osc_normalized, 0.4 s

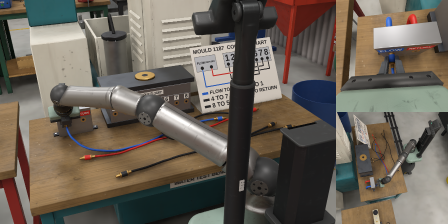R 667 510 69, 59 0 -81, 0 -100 -1, 17. Camera -699 523 774, 85 -28 -46, -32 -95 -3

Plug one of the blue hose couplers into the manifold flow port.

[-0.003, -0.001, 0.000, -0.005, 0.009, 0.007, 0.44]
